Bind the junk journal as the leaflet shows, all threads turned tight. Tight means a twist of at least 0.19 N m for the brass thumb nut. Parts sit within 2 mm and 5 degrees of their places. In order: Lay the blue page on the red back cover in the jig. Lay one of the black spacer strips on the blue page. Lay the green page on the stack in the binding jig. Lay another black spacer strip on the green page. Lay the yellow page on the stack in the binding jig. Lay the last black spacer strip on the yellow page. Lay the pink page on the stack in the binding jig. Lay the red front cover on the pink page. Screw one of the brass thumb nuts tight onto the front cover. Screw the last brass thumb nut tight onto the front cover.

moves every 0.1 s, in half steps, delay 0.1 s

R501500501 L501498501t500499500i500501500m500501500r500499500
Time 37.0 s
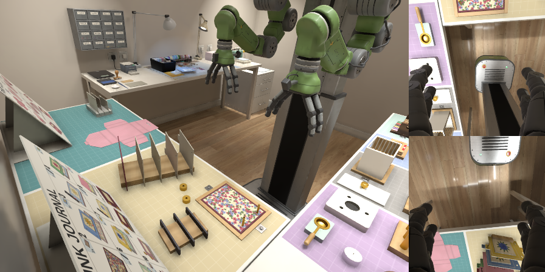C530 R523572485500600500560500420126t518426647i518574647m482574647r482426647e576537534 L570571400500600500440500580126t518574647i518426647m482426647r482574647e625536446

R496498504501498504500t500506500i500494500m500494500r500506500 L504498493496500499500t500495500i500505500m500505500r500495500
R483494508503496509500t500512500i500489500m500489500r500511500 L507500482492500497500i500505500m500505500r500495500
R467488515506490514500t500511500i500489500m500489500r500511500 L512498463483500494500t500497501i500504501m500504501r500496501
R448482524511486523500t500509499i500490499m500490499r500510499 L519494442475500491500t500492502i500511503m500511503r500489503
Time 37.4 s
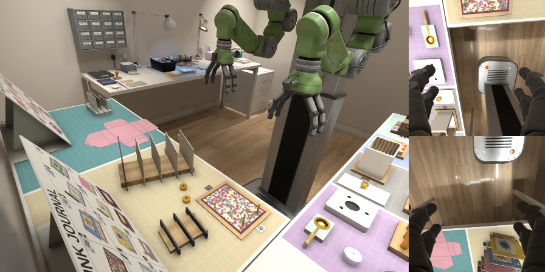C530 R519571487494600502563505422110t518437647i518563647m482563647r482437647e576537534 L571571396503600494440507580122t518569647i518431647m482431647r482569647e624536446

R433474529515482530500t500506500i500489500m500489500r500511500 L522490422465502490500t500499501i500503501m500503501r500497501
R425468532517480534500t500505500i500489500m500489500r500511500 L522484408456502487500t500495501i500509502m500509502r500491502
R418460536521478536500t500505500i500488500m500488500r500512500 L521470395449502486500t500504498i500495498m500495498r500505498
R412450539525476540500t500507500i500489500m500489500r500511500e493502493 L519458386442504487500t500503498e490520490
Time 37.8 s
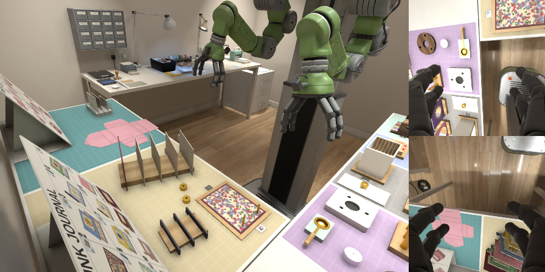C530 R502564494470595512569530434089t518445647i518550647m482550647r482450647e573539532 L576567375511593465443535574111t518565648i518438649m482438649r482562649e622541444

R409436542531476543500t500508500i500489500m500489500r500511500 L514442380438506488500
R406422545534476545500t500508500i500488500m500488500r500512500 L506426378434508490500
R408408546541476547500t500509500i500488500m500488500r500512500 L497408385428512492500
R411398546545478548500t500509500i500488500m500488500r500512500 L485398397427514494500
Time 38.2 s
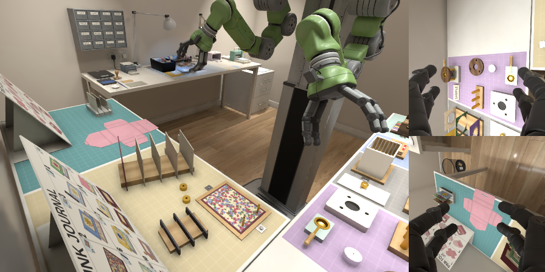C530 R481548503440576525564564458065t518455647i518536647m482536647r482464647e571539530 L577552349514566426451570552120t518569646i518432647m482432647r482568647e619545441

R418384545549480547500t500509500i500488500m500488500r500512500 L472386409427518494500
R426374542553482546500t500511500i500487500m500487500r500513500 L460380425426522497500
R439368538558484544500t500512500i500488500m500488500r500512500 L447376446428528498500
R450362532561488544500t500512500i500494500m500494500r500506500 L437374464429534497500
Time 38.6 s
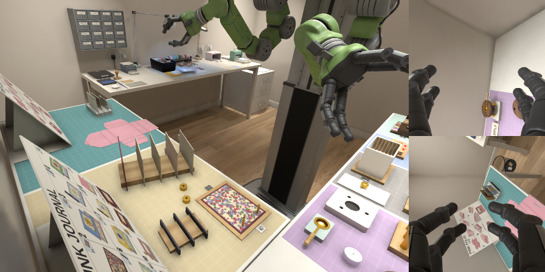C530 R464521512417540538542591497037t518469647i518521647m482521647r482479647e567540527 L568526331503520402459589517121t518569646i518432647m482432647r482568647e617549438

R463356525565492543500t500512500i500496500m500496500r500504500 L422378487431540492500
R474356517568494540500t500502499i500496499m500496499r500504499 L408388506435546491500
R486360506569498539500t500504498i500491497m500491497r500509497 L398404528439550490500
R496362496570502537500t500503500i500499500m500499500r500501500 L392418547442556487500
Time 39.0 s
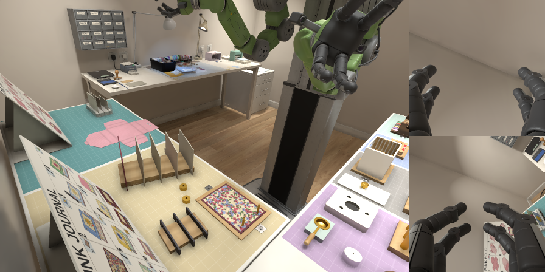C530 R457486516410489542513587548019t518478646i518513645m482513645r482487645e564540525 L545498332467471410465592483121t518569646i518432647m482432647r482568647e615552436

R504376484569504533500i500502501m500502501r500498501e472520483 L393442563449558483500
R510396476563506527500t500503501e475522483 L402466571458554483500e506488500
R513406470562508523500t500502499i500498499m500498499r500502499 L410482577462552481500
R517410458566510524500t500502500i500501500m500501500r500499500 L413496591463558477500e521400516
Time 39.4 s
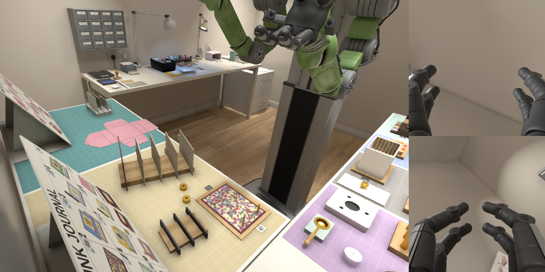C530 R459465511416459535504561579018t518482646i518516646m482516646r482484646e559542522 L526492344438456435468590470121t518569646i518432647m482432647r482568647e616547436

R523414446572510525500 L406520618463568469500e511428506
R527422434575512525500 L400558635468578456500e499470493
R525436422575514525500 L423584621475570452500e490494484
R523454410575514525500 L447594606478562452500e490498484
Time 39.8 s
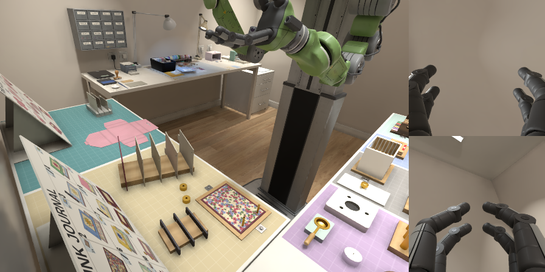C530 R464448497428432514506513599018t518483647i518517646m482517646r482483647e557541521 L508501370408466481475590463121t518569646i518432647m482432647r482568647e617538436

R525464403576514523500 L465604602479558450500e489492483
R523480398575514522500 L488614593482556448500e490486484
R526494396575514525500 L509620586482552445500e489486483
R525510391573514526500e487510493 L528626574483548443500e489496483
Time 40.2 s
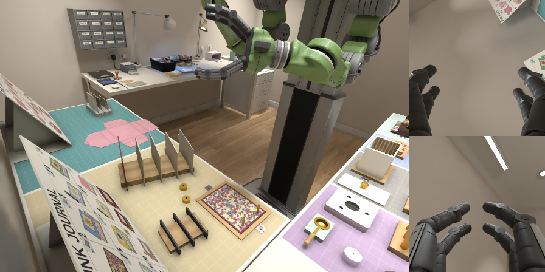C530 R469443474440422481520462590018t518483647i518517647m482517647r482483647e555542520 L503526390402502521493590458121t518569646i518432647m482432647r482568647e616537434

R522526388575512525500 L541626561485544442500
R518544381579512526500e463542474 L553620543485538442500
R515558387576510526500 L561612530483534443500
R523570387578506530500 L564596519483530449500
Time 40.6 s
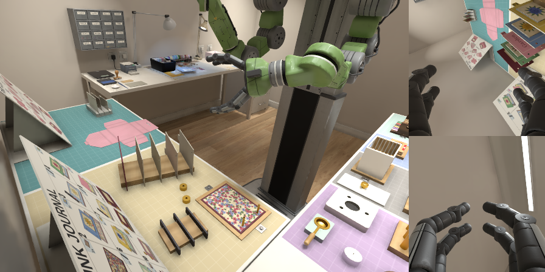C530 R472452450450432446537427557018t518483647i518517647m482517647r482483647e550547516 L514553401421543544516583447121t518569646i518432647m482432647r482568647e614535431

R523582396578504530500 L564582510486524455500
R520596407575502530500 L557564503489518463500
R519608414573500529500 L547548502489514472500
R518620421575498527500 L531530500493510482500
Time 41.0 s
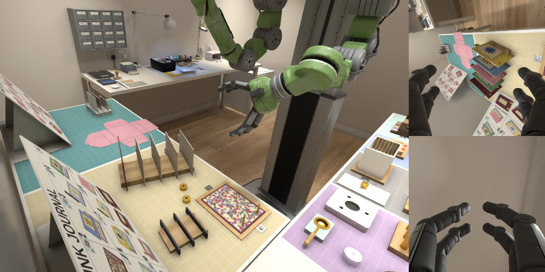C530 R476473428460460418556418513018t518483647i518517647m482517647r482483647e548550513 L526568402442566548529572437121t518569646i518432647m482432647r482568647e613533430

R516632431575494527500 L517516500496506490500
R519638445575490527500 L507506501
R519640459573488529500
R519642473572484527500
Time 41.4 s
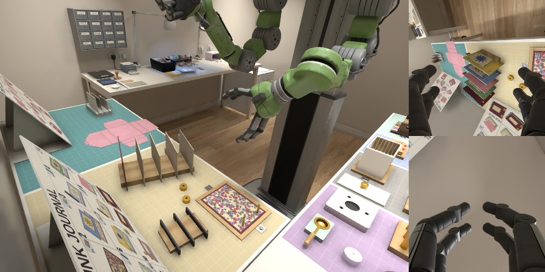C530 R480503415469501405572436475018t518483647i518517647m482517647r482483647e548550512 L529570402446569549530570435121t518569646i518432647m482432647r482568647e613533430

R520646486572480525500
R520644500572478525500
R518640513572476525500
R518634527569472522500
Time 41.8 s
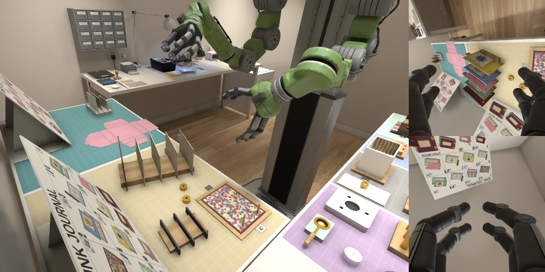C530 R484536414478545413587469462018t518483647i518517647m482517647r482483647e547550510 L529570402446569549530569435121t518569646i518432647m482432647r482568647e613533430

R518628538569470519500
R517616548566468516500
R515604555564468516500
R511590559559468512500
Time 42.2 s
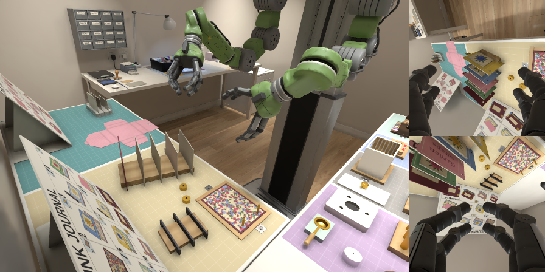C530 R487563424487579440597497476018t518483647i518517647m482517647r482483647e547548508 L528570402446569549530569435121t518569646i518432647m482432647r482568647e613533430

R509576561554470509500
R508562559549472507500
R507550558545474506500
R502538554541474505500
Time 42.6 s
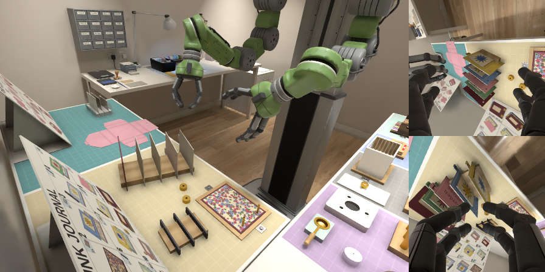C530 R489578438492595470600508498018t518483647i518517647m482517647r482483647e546547506 L528570402446569549530569435121t518569646i518432647m482432647r482568647e613533430

R502532548537476503500
R503524540530482502500
R503516531521488502500
R501508518511494500500
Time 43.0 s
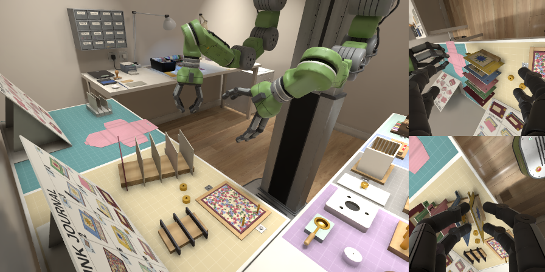C530 R489584447493599491599508514018t518483647i518517647m482517647r482483647e546546504 L528570402446569549530569435121t518569646i518432647m482432647r482568647e613533430

R503504509
hold
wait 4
R501498504 L503498503
hold
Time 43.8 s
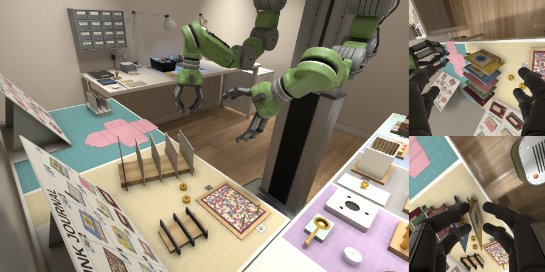C530 R489584448493600493599508515018t518483647i518517647m482517647r482483647e546546504 L529570402446569549530569435121t518569646i518432647m482432647r482568647e613533430

L503498503
R501498501
hold
B501499500
B507495501
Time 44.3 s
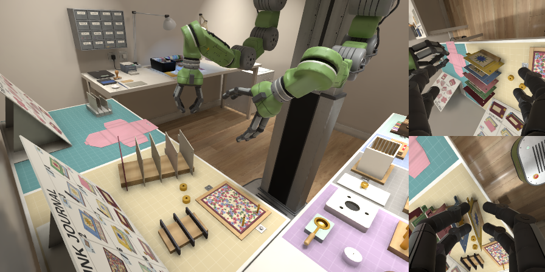C530 R489584448493599493599508515018t518483647i518517647m482517647r482483647e546546504 L529570402446569549530569435121t518569646i518432647m482432647r482568647e613533430

B519488502
R496502501500498500500 B531480503
L487502501500500497500 B539473503
L484504501 B544470504
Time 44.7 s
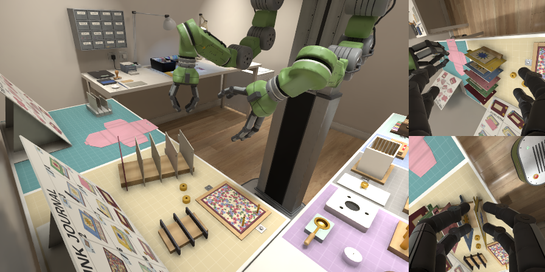C530 R480583446492599493598509517018t518483647i518517647m482517647r482483647e532546503 L520570401446569548530570435121t518569646i518432647m482432647r482568647e599533429

B546469504
B543472504
B535477503
B524484502
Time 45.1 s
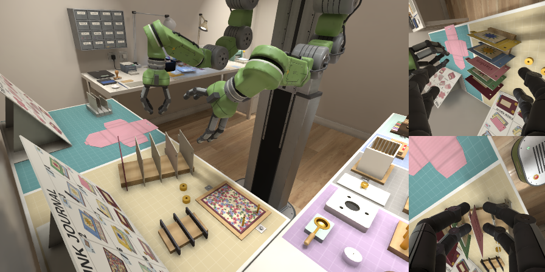C530 R455585444494600492598507518018t518483647i518517647m482517647r482483647e510546501 L495571398446570548532569435121t518569646i518432647m482432647r482568647e578533428

B511492501
R513492502
hold
hold
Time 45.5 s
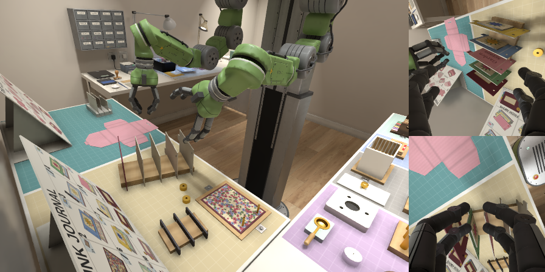C530 R451584443493599492598508518018t518483647i518517647m482517647r482483647e507546501 L492570398446569548532569435121t518569646i518432647m482432647r482568647e576533428

hold
hold
hold
hold
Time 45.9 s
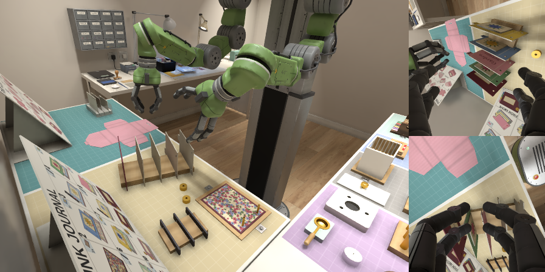C530 R451584443493600493598508518018t518483647i518517647m482517647r482483647e507546501 L492570398446569548532569436121t518569646i518432647m482432647r482568647e575533427

hold
hold
R521500494501496499500
R537506481503490497500
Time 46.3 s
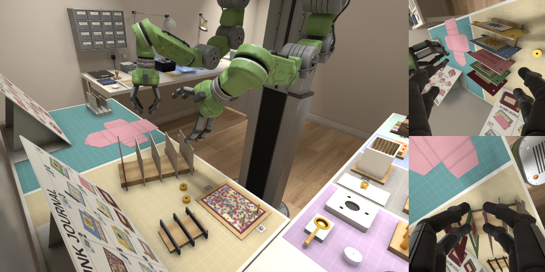C530 R452584443493599492598508518018t518483647i518517647m482517647r482483647e507546501 L492570398446569548532569435121t518569646i518432647m482432647r482568647e575533428

R562512466506482497500
R582516456507478496500
R588520456509478495500
R576522464507480493500
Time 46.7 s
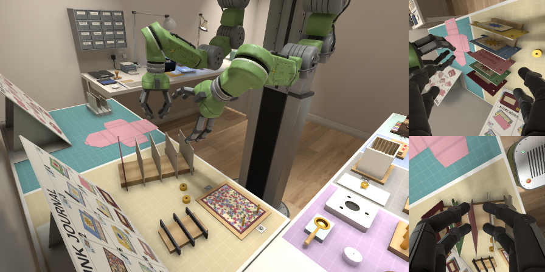C530 R466587435497600497595504531018t518483647i518517647m482517647r482483647e512546497 L492570398446569548532569435121t518569646i518432647m482432647r482568647e575533428

R552520476504486496500
R526516489502494496500
R509508497500498497500
hold
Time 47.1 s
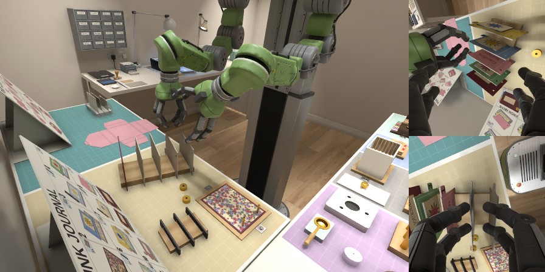C530 R476591430500600500592500539018t518483647i518517647m482517647r482483647e514546495 L492570398446569548532569435121t518569646i518432647m482432647r482568647e575533427

hold
hold
hold
hold
R497502500
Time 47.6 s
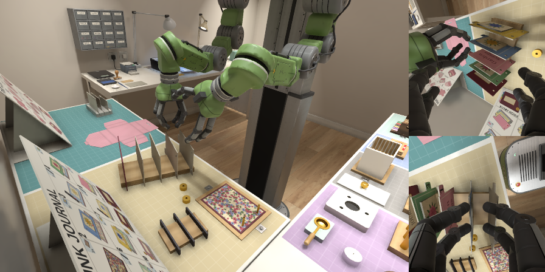C530 R476591430500600500592500540018t518483647i518517647m482517647r482483647e514546495 L492570398446569548532569435121t518569646i518432647m482432647r482568647e575533428

R493508496500502500500
R487512493
R486514491500504500500
R492508494
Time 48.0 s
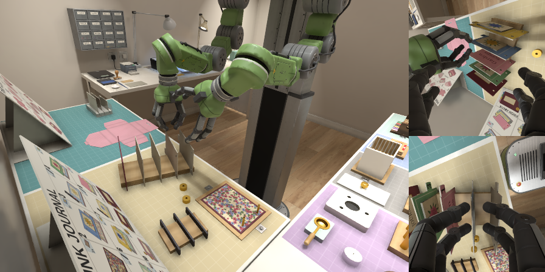C530 R474594429500600500592500539018t518483647i518517647m482517647r482483647e512546493 L492570398446569548532569435121t518569646i518432647m482432647r482568647e575533428

hold
R500500503
hold
hold
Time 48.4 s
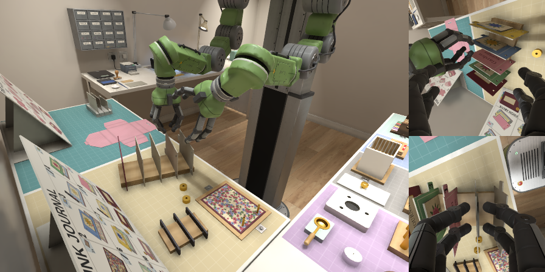C530 R473595428500600500593500538018t518483647i518517647m482517647r482483647e512546493 L492570398446569548532569435121t518569646i518432647m482432647r482568647e575533428

hold
R501502501
R501504501
R501508501
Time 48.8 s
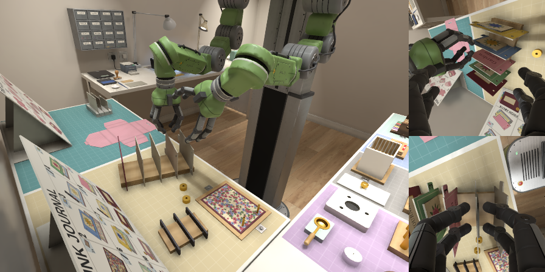C530 R473595428500600500593500538018t518483647i518517647m482517647r482483647e512547493 L492570398446569548532569435121t518569646i518432647m482432647r482568647e575533428

R501512501
R501516501
R501518501
R501524501
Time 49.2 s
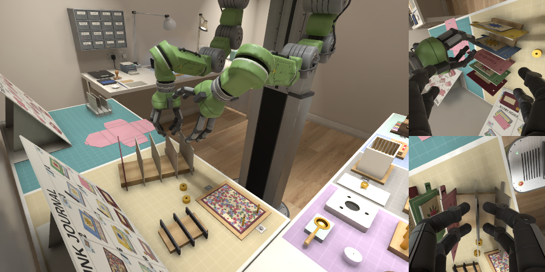C530 R473599428500600500593500537018t518483647i518517647m482517647r482483647e512548493 L492570398446569548532569435121t518569646i518432647m482432647r482568647e575533428

R500524503
R500518503
R501510501
hold
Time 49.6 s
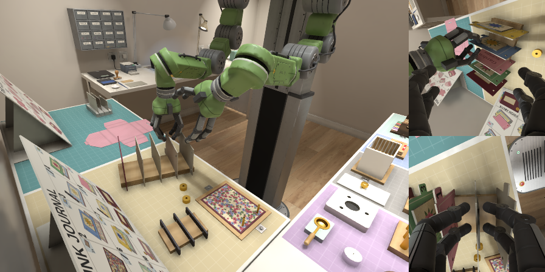C530 R473603428500600500593500538018t518483647i518517647m482517647r482483647e512549494 L492570398446569548532569435121t518569646i518432647m482432647r482568647e575533428

hold
R500500503
hold
Rt500503500i500497500m500497500r500503500
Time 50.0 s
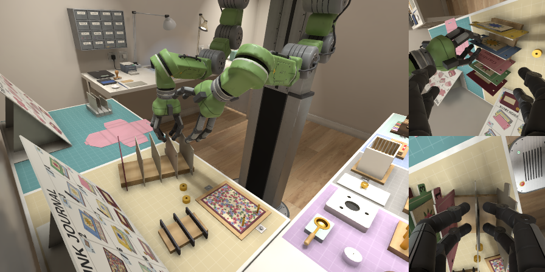C530 R473603428500600500593500538018t518483647i518517647m482517647r482483647e512550494 L492570398446569548532569435121t518569646i518432647m482432647r482568647e575533428

R501498501t500505500i500495500m500495500r500505500
Rt500505500i500495500m500495500r500505500
Rt500505500i500495500m500495500r500505500
Rt500505500i500495500m500495500r500505500
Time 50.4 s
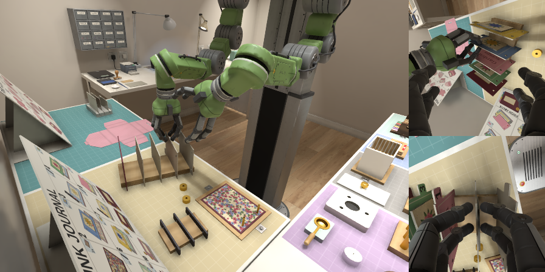C530 R473603428500600500593500538007t518489647i518512647m482512647r482488647e512549494 L492570398446569548532569435121t518569646i518432647m482432647r482568647e575533428

Rt500505500i500495500m500495500r500505500
Rt500505500i500495500m500495500r500505500
Rt500502499i500497499m500497499r500503499
Rt500506496i500490495m500490495r500510495
Rt500511494i500483491m500482491r500516491
Rt500513493i500481490m500481490r500518490
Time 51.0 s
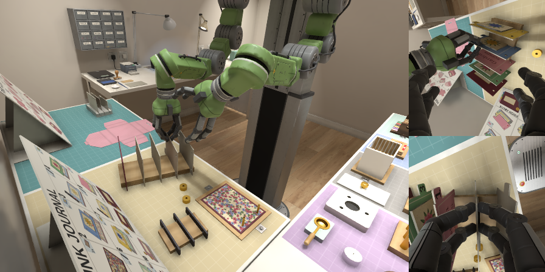C530 R473603428500600500593500538000t518493646i518507646m482507646r482494646e512550494 L492570398446569548532569435121t518569646i518432647m482432647r482568647e575533428

Rt500512494
Ri500482491
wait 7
R501496501
R501488501
R500478503
R500466503496504498500
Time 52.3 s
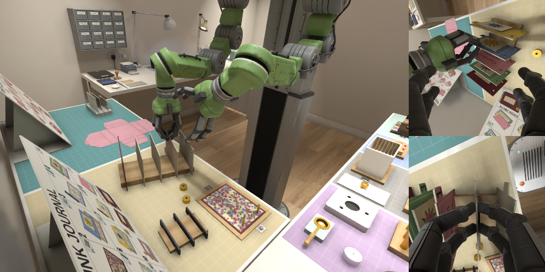C530 R473600428500600500593500537000t518493646i518507646m482507646r482494646e512549494 L492570398446569548532569435121t518569646i518432647m482432647r482568647e575533428

R503452500493510496500
R502434496486522485500
R500420494479536475500
R499412490474548467500
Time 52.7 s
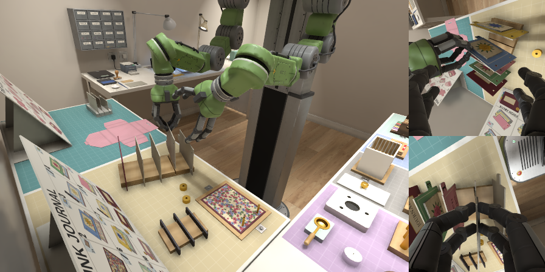C530 R473588426509599489597494522000t518493646i518507646m482507646r482494646e510544495 L492570398446569548532569435121t518569646i518432647m482432647r482568647e575533428

R503412489471556461500
R514424492473562457500
R528448498476560454500e507500540
R547480503480560450500e525522550
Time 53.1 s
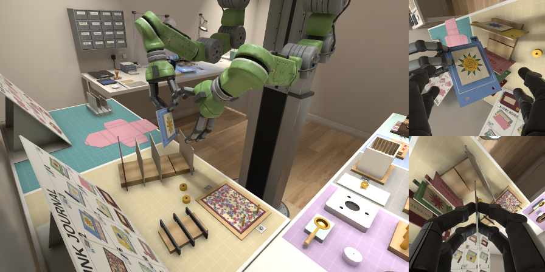C530 R476572424527588462592465484000t518493646i518507646m482507646r482494646e509540502 L492570398446569548532569435121t518569646i518432647m482432647r482568647e575533428

R561502506483558450500e542534559
R565512502484554454500e555536561
R560512496487548463500e555532555
R543506493492534474500e539522535
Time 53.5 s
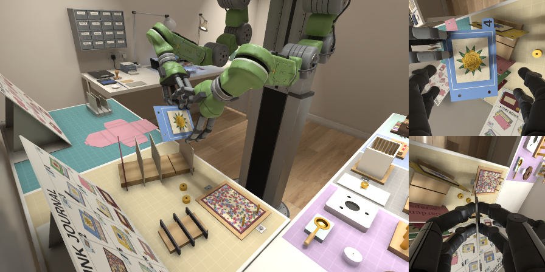C530 R489573423534573440563435457000t518493646i518507646m482507646r482494646e520547515 L492570398446569548532569435121t518569646i518432647m482432647r482568647e575533427

R526500492496520487500
R511498495497508494500
hold
hold
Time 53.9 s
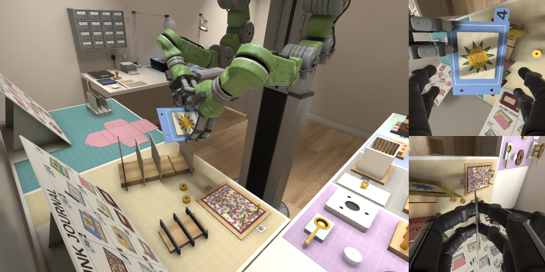C530 R493573421532569436554431453000t518493646i518507646m482507646r482494646e523548517 L492570398446569548532569435121t518569646i518432647m482432647r482568647e575534427

hold
B501500501
B505502509
R501500501 B514506524
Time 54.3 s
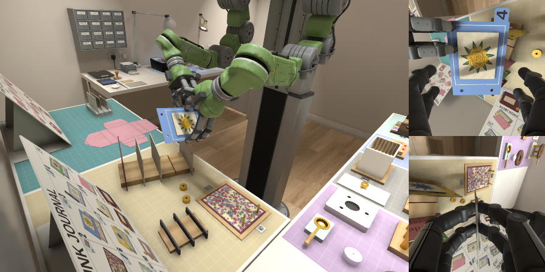C530 R493573420533569436555431454000t518493646i518507646m482507646r482494646e522548516 L492570397445569547532569436121t518569646i518432647m482432647r482568647e575534427

B523510541
B531513554
B536516564
B538517567
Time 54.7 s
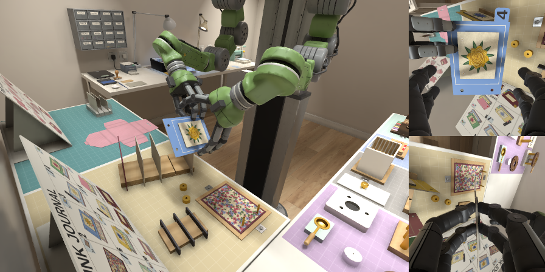C530 R500573397542569441561430462000t518493646i518507646m482507646r482494646e515548495 L503570373439569538542569441121t518569646i518432647m482432647r482568647e580534415

B537517566
B533515559
B527512550
B518508534
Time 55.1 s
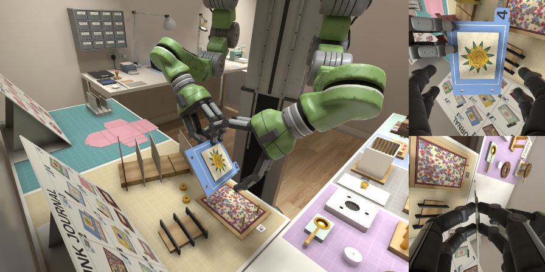C530 R513574368552569450567431474000t518493646i518507646m482507646r482494646e510548470 L521571346433569527551570450121t518569646i518432647m482432647r482568647e589534403

B509504517
hold
hold
hold
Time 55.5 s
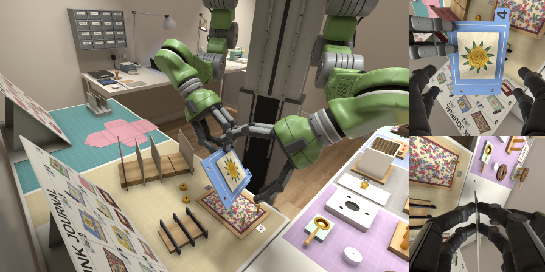C530 R516573365554569452568431476000t518493646i518507646m482507646r482494646e510548466 L524570343432569525553569451121t518569646i518432647m482432647r482568647e591534401

hold
hold
hold
hold
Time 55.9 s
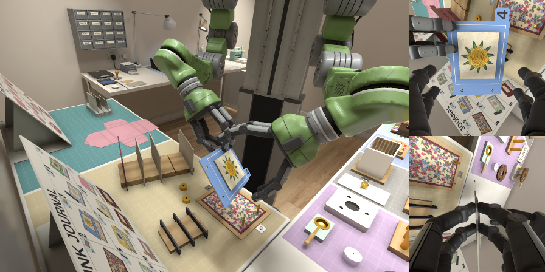C530 R516574365554569452568431476000t518493646i518507646m482507646r482494646e510548465 L524570343432569525553569451121t518569646i518432647m482432647r482568647e591534400

hold
hold
L496502506
L491510504501500502500
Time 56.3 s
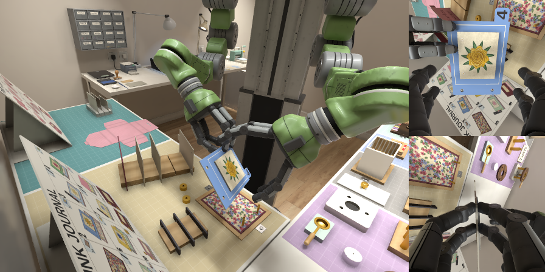C530 R516573365554569452568431476000t518493646i518507646m482507646r482494646e510548465 L524570343432569525553569451121t518569646i518432647m482432647r482568647e591534401

L484518504502500504500
L478524505502498506500
L475526508
L476522510501500502500
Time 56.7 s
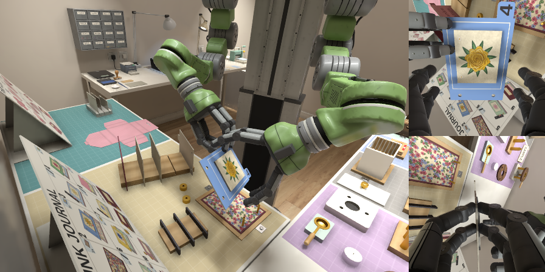C530 R516573365554569452568431476000t518493646i518507646m482507646r482494646e510548465 L519575344430567525551572453121t518569646i518432647m482432647r482568647e590536401

L482516509501500502500
L488514507
L493506505
L497500503
